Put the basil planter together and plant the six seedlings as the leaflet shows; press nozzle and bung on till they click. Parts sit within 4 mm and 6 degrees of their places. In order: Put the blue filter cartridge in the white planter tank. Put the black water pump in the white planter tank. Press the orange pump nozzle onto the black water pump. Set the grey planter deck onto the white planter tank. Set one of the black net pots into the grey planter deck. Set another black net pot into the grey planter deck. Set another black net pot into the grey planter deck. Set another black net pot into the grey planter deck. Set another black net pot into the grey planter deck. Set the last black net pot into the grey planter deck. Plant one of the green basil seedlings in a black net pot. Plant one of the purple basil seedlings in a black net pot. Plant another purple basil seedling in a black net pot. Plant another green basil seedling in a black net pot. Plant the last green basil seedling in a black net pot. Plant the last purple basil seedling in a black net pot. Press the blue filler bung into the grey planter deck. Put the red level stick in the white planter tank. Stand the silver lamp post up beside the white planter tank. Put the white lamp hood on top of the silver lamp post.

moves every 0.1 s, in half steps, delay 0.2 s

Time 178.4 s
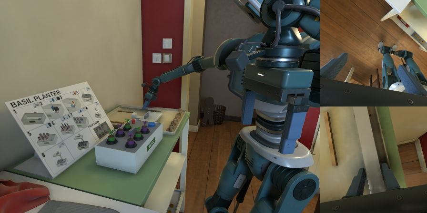C519 R475615581460591511529501596037e562534554 L551549336500600501488500599110e604519289

R501500498500500500485
hold
R500500500
hold
hold
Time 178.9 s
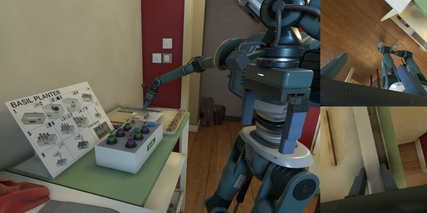C519 R475616581460591511529501596030e562535554 L551549336500600501488500599110e604519289

hold
R500484500501498498490
R500466500503496499500
R498448499511488496500
R499440493519480494500
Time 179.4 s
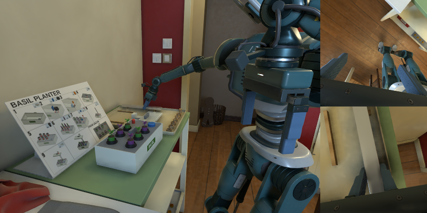C519 R475614581460591511528500596030e562534554 L551549336500600500488500599110e604519289

R496438485523476494500
R495438478526474493500
R495440470527472491500
R492444462526472493500
